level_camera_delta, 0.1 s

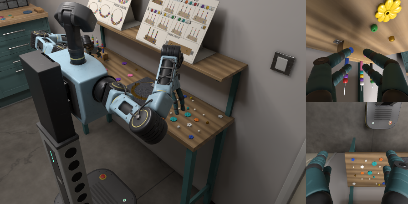R 68 635 880, 0 100 0, -67 0 74, 112, tips 19 -66 131, 19 66 131, -19 66 131, -19 -66 131. L -415 830 1759, 8 71 70, -99 1 11, 23, tips 19 19 131, 19 -19 131, -19 -19 131, -19 19 131. Base. Camera 1706, 0 58 81, 100 -1 0

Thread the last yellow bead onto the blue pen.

R500500500500500500500m500500500r500500500 L500500500500500500501t500500500i500500500m500500500r500500500 B504438501
